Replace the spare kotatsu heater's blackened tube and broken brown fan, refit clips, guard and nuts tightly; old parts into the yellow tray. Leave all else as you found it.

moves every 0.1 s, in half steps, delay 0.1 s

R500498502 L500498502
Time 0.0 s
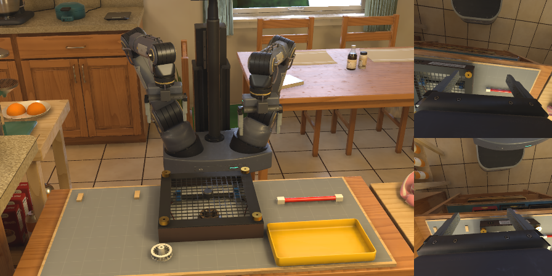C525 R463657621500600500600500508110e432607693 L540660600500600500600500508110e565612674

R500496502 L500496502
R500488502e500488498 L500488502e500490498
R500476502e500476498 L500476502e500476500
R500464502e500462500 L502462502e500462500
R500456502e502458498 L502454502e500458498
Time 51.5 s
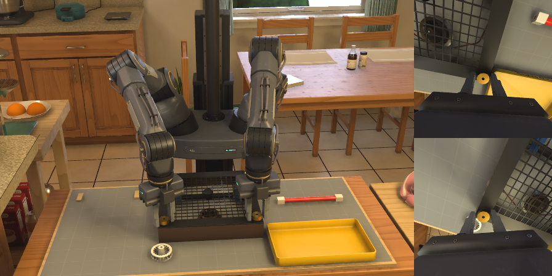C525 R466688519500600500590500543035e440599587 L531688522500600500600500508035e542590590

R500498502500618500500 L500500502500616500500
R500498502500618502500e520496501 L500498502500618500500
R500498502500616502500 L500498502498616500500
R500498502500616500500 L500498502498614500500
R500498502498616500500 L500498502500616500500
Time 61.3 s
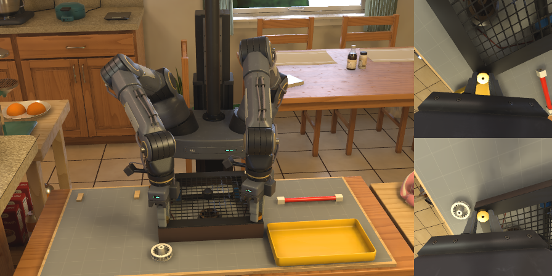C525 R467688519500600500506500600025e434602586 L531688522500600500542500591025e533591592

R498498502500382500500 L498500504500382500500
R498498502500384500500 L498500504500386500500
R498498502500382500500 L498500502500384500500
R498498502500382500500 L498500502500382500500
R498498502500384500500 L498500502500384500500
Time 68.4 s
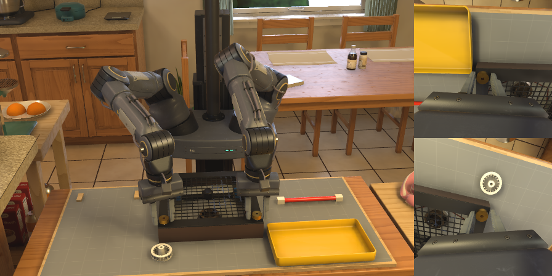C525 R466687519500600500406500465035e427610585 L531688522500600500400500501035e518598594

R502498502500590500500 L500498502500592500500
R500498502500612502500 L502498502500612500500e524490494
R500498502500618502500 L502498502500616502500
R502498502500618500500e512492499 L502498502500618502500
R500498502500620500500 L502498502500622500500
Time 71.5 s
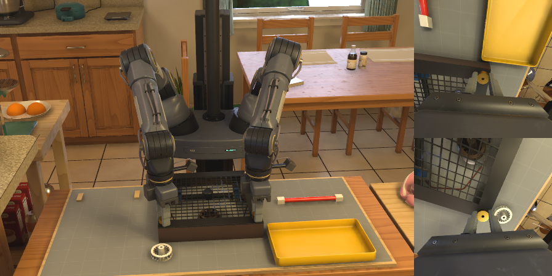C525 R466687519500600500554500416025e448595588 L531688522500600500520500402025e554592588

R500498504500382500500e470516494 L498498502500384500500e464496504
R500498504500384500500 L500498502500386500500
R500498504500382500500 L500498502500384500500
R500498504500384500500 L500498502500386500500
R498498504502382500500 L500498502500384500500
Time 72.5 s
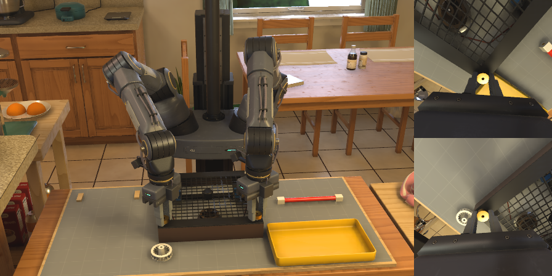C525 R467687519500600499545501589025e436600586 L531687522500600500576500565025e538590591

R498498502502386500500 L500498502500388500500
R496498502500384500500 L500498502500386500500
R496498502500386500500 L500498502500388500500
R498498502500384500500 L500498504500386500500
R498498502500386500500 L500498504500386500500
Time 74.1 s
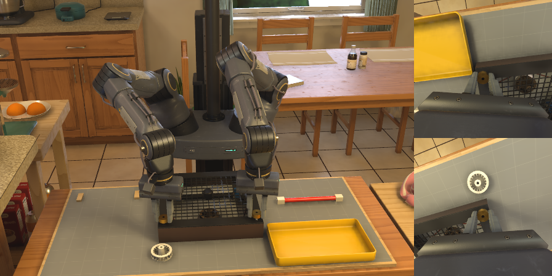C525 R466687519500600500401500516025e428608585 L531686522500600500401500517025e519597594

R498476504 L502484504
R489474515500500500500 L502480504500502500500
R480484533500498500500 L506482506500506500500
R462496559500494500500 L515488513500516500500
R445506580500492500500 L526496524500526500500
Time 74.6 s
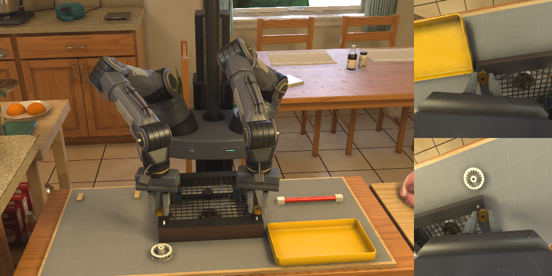C525 R463683524500600500401500515025e425604588 L531683523500600500402500520025e520595595

R436514592500490500500e426466559 L536504536500538500500
R430518601502488500500e426468565 L543512543500546500500
R428520603502488500500e434468568 L545520541500548500500e520478507
R430520601502490500500e444468572 L540528536500542500500
R430522599500490500500e453472573 L532538530500532500500
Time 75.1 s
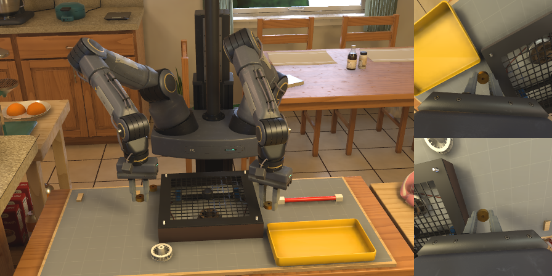C525 R445687548500600500400500505025e407594604 L541686532500600500416500554025e524588598

R434524596500488500500 L521544523500524500500
R438528590500490500500 L515546515500516500500
R445532580502492500500 L508544507500508500500
R464536556502494500500 L504534504
R480536533 L502524502500502500500
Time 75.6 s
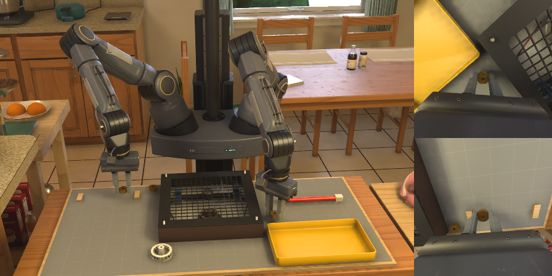C525 R429695571501600500400501496025e397588622 L545698536500600500425500567025e528589595

R491530515500498502500 L502518502
R498520504 L502510502
R502510502 L502504502
R502502502500500500511 L500500502500500500511
hold
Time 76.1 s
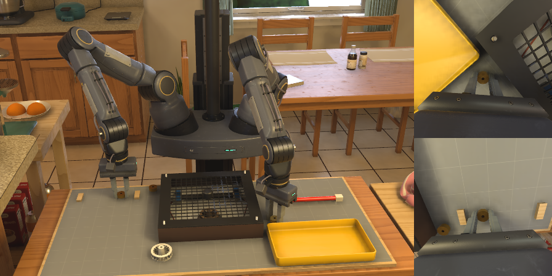C525 R428701574500600500400500495025e396590622 L546701536500600500426500567025e528592593

hold
hold
hold
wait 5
L504500500
hold
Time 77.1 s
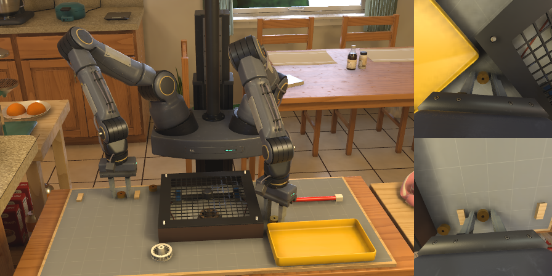C525 R428701573500600500400500495036e396590622 L545701536500600500426500567036e528592593

hold
hold
R500484502 L502486502
R502468500500500500512 L502472504498500500492
R512456499498506500500 L503460508498508500500
R528454494498516500500 L503456512500520500500
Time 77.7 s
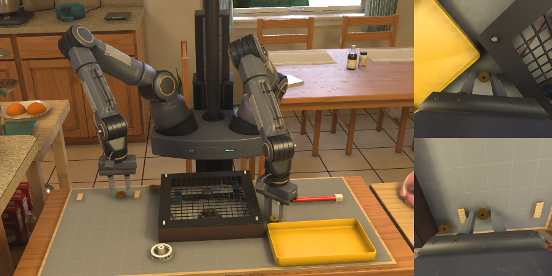C525 R428698573500600500400500495036e396588623 L546699536500600500426500567036e528590594

R559454484500538500500 L505460522500542500500
R589460474500558500500 L510470533500562500500
R612466469500570500500 L513478545500584500500
R620472468500576500500e558500434 L513482551502596500500
R620476468500578500500e562504434 L511484553500600500500
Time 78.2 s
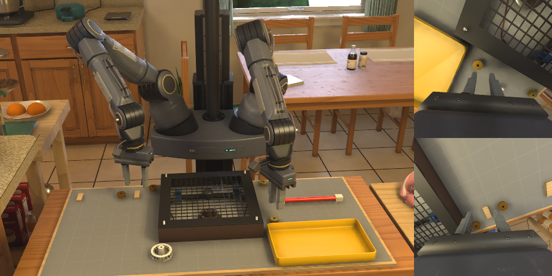C525 R441688569500600500404500526048e406583618 L547691541500600499454501589028e534580601

R622478464500580500500 L511484553500604500500
R622480466500580500500 L514484555500602500500
R620480466500580500500 L513484553500602500500
R614482469498576500500 L511486553502598500500
R606484469498570500500 L511486549502594500500
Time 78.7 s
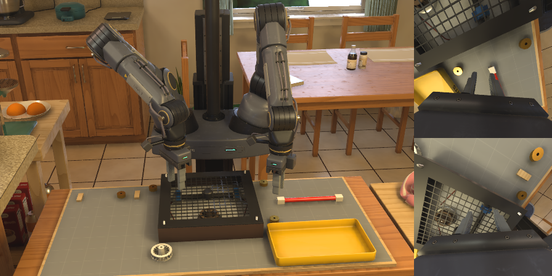C525 R476682559500600500450500587048e425583602 L550686556500600499551501586028e548569610

R587486474498558500500 L509486544500582500500
R563490484500542500500 L508488534500564500500
R538498492500526498500 L504492524500546500500
R514506497 L503496516500526500500
R502506500 L501498510500512500500
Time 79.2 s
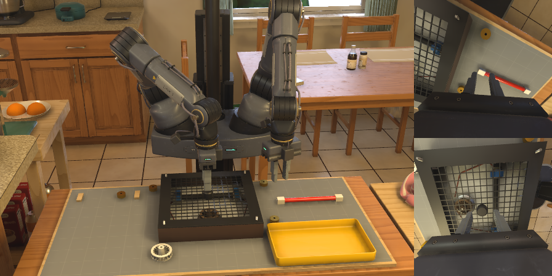C525 R497680553500600500494500600048e442585595 L553683566500600500593501536028e558565617

R500502502498500500500
hold
R498498502500500500500
R498498500
hold
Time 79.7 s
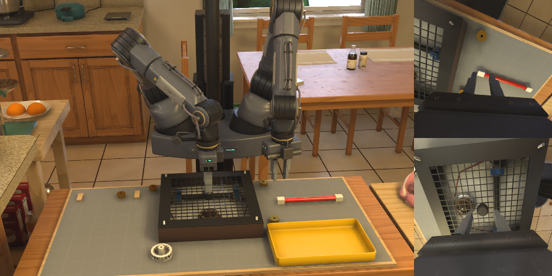C525 R497681553500600500495500600048e442585595 L553683567500600500595501531028e559565618

hold
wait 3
L496498500
hold
hold
hold
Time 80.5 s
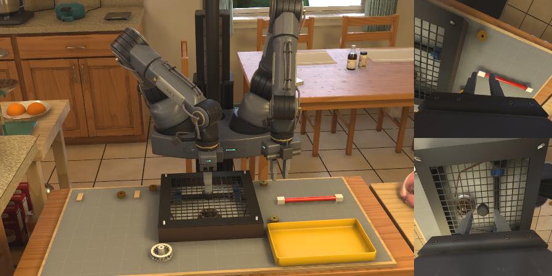C525 R497681553500600500495500600048e442585595 L552683567500600500595501531028e559565618

R500508502
R500516502
R500526502
R500530500500502500500
R500526502
R500518502
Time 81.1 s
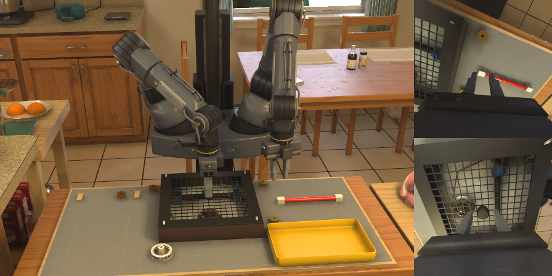C525 R497686553500600500495500600048e443587593 L553683567500600500595501531028e559565618

hold
hold
hold
R500498500500500500460
R500498500500500500460
R500498502500500500460
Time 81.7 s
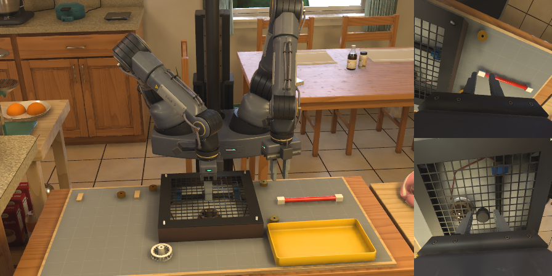C525 R497688553500600500496500600048e444589592 L553683567500600500595501531028e559565618

R500498502498500500461
hold
hold
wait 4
R498486502
R498472502
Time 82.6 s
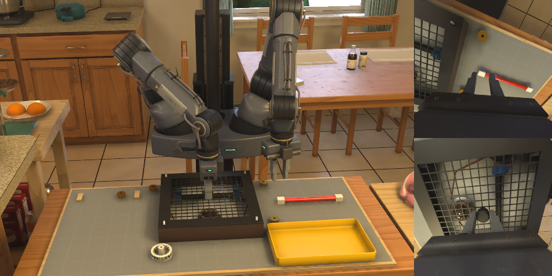C525 R497688553500600500496500600029e444588592 L553683567500600500595501531028e559565618

R500466502
R500470502
R500482502
R500490502
hold
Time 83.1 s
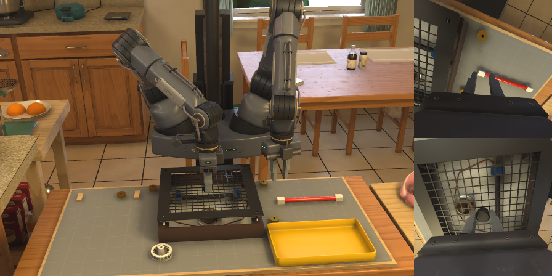C525 R497682553500600499496501600029e443586595 L553683567500600500595501531028e559565618

hold
R484498497e486508497 L496500502500508500500
R465498492 L490500503500516500500
R435498482 L480500501500530500500
R410496476 L472500500500544498500
R390496469 L462500498500558498500
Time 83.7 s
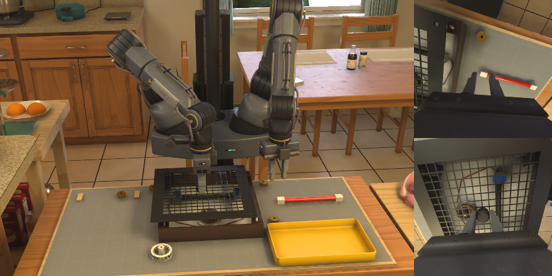C525 R491682551500600500495500600029e438586595 L551684567499600500598501520028e559565617

R382498467 L454502499500570500500
R382498465 L452502501500576500500
R382498467 L452502501500578500500
R380496468500500500500 L450502499500578500500
R382496467 L452502499500576502500
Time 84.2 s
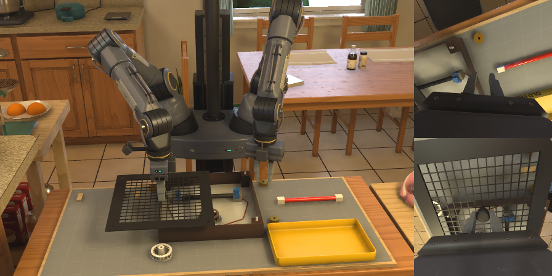C525 R460682542500600500495500600029e423587600 L539684566500600500591500459028e559566615

R380496466 L452502499500578502500
R386500467 L454502499498576500500
R396508473e462534498 L454502499498572500500
R414518477 L458502499500566500500
R433538482 L464502500500558500500
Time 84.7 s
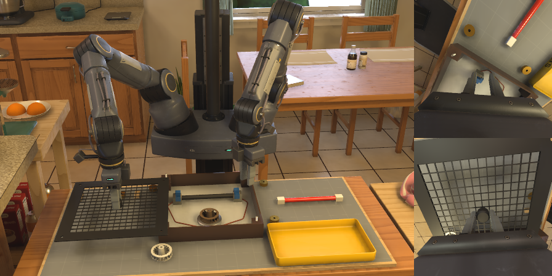C525 R430683533500600500495500600029e412592603 L526685566500600500545500411028e558569610

R455556487 L472502502500548500500
R478562493 L480500501500534500500
R492554499 L488502501500522500500
R498536500 L494506502
R500520502 L498508502500504502500
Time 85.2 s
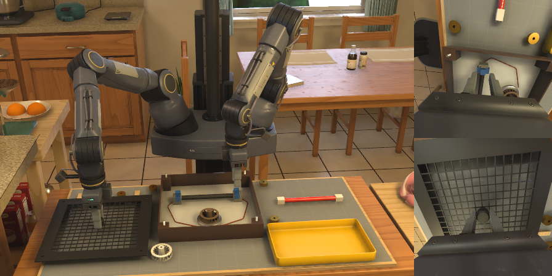C525 R419697530500600500495500600029e407602599 L519686565500600500507500400028e557572607

R502508502 L502506502
R504502502500500500515
hold
R502500502
hold
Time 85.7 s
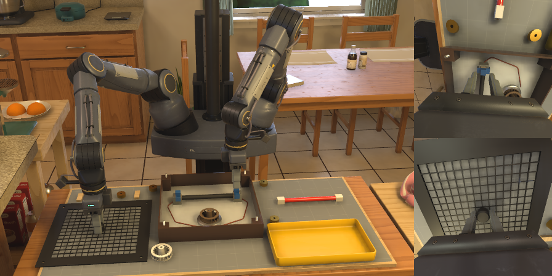C525 R419700530500600500495500600029e407604598 L519687565500600500505500400028e557573606

hold
hold
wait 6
R502480502
R502462502500500500460
R510450503500500500460 L502498502
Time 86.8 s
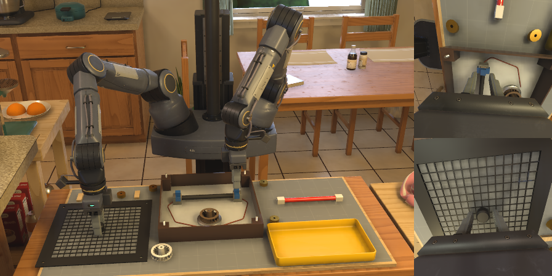C525 R419699530500600500495500600044e407603598 L519687565500600500505500400028e557573606

R523448509500500498460
R553450517500500496500
R582462529501500492467
R609478537501500490500
R623490540501500488500
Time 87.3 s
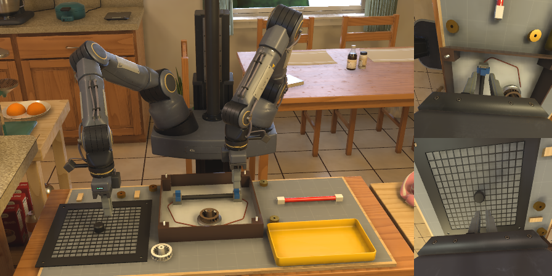C525 R429688533503600500495500600004e410595602 L519687565500600500505500400028e557572606

R629496542501500488500e522486495
R627500542501500488500
R629502544501500488500
R627504542501500486500
R627506544499500486500
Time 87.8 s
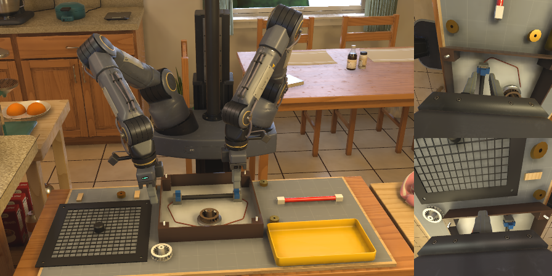C525 R461687543513599501496500600000e417590601 L519687565500600500505500400028e557572606

R625510542499500488500
R617518539501498488500
R602530534501498490500
R566540524499500492500
R539546516 L500502502
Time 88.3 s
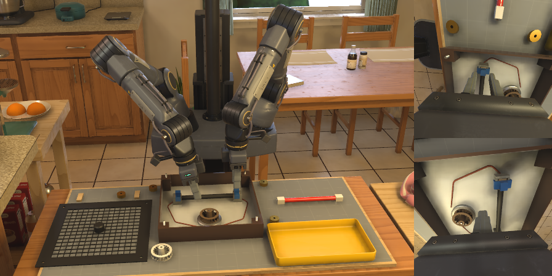C525 R492691553524597501495500600000e428591595 L519687565500600500505500400028e557572606

R514544505 L502512502
R504534502 L502524502
R500526502 L502528502
R500520502 L500524502500500500472
R500522502 L502514500
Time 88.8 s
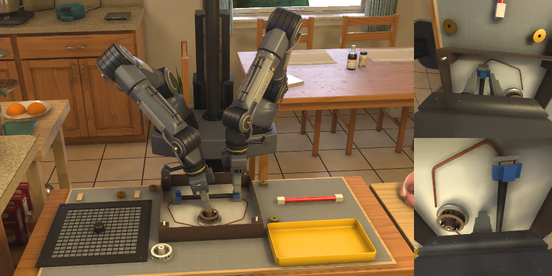C525 R497700555526597501495501600000e432596590 L519691565500600500505500400028e556574603

R498522502502500500500
L500500500
hold
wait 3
L500494502
L500490502
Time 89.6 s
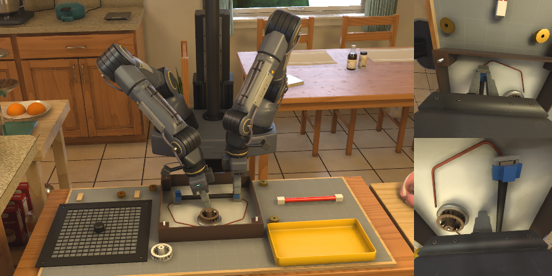C525 R497700555526597501495500600000e432596590 L520693565500600500505500400013e555575602

L500486502
L500480502
L500476502
L500478502
hold
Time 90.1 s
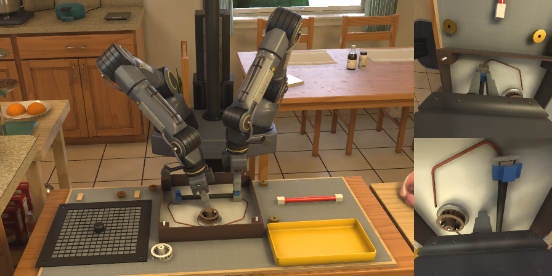C525 R497700555526597501495500600000e432596590 L520690565500600500505500400013e556574604

hold
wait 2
R500506502 L500492502
R500488502500500500528 L500486504
R500460502e489484515 L499486516
R496436504e485472523 L498490530
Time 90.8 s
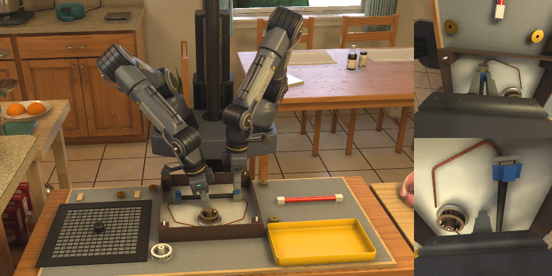C525 R497700555526597502495500600000e432596590 L520689565500600500505500400013e557573605

R481440509498500506500e488466527 L499498546
R461458515499500514500 L499508554
R431472524499500522500 L499520546
R406480532500500530500 L498528534
R410488532500500528500 L499532520
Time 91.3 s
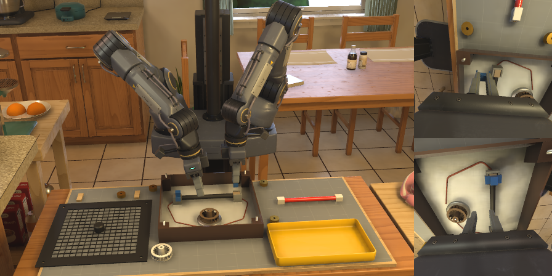C525 R489687558517599501495500600028e428586598 L519690576500600500505500400013e556570609

R429492525500500524500 L501532510
R461502515499500514500 L500524504
R483508509 L500518502
R496508504
R498504502500500502500 L500502500498500500511
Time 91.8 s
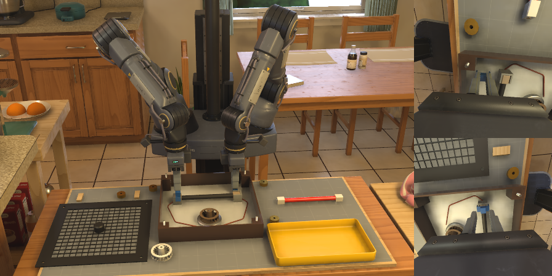C525 R474687563501600500495500600028e428580604 L519697578500600500505500400013e552573606

hold
hold
hold
hold
hold
L500484502
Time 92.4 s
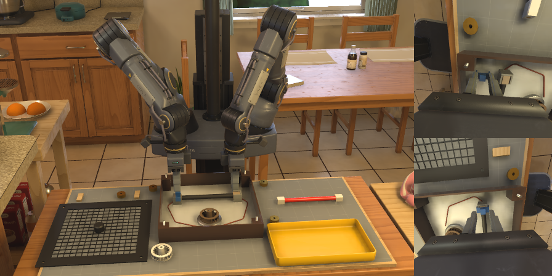C525 R474687563500600500495500600028e428580604 L519697578500600500505500400024e552573606

L500468502500500500476
L494458496500500502500
L485456485500500504500
L463462458501500512500
L442470436499500520500
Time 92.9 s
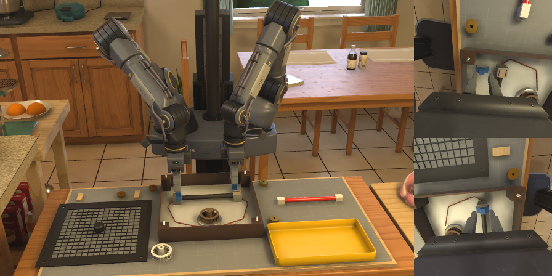C525 R474687563500600500495500600028e428580604 L517690577498600500505500400024e556570609

L429486424500500526500
R500498502 L427502424498500526500
L438522436497500522500
L455538455497500516500
L472554474499500510500
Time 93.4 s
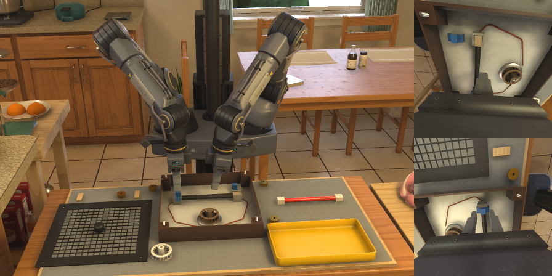C525 R474687563500600500495500600028e428580604 L501688559479598499505500400000e557578599

R500500502 L487558487
R502512500 L498548496
R502526500 L500536502
R502528502 L502526502
R500524502 L502520502
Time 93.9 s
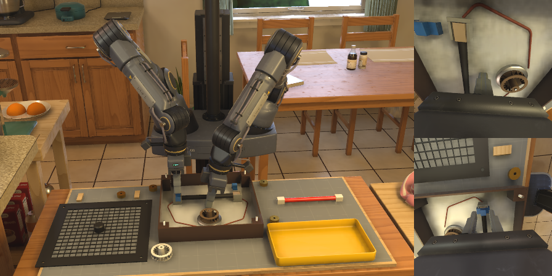C525 R474689563500600500495500600028e428581603 L497700554475597499505500400000e554588591

R500514500 L502522502
hold
hold
R500498502500500500472 L502522502500500500500
hold
hold
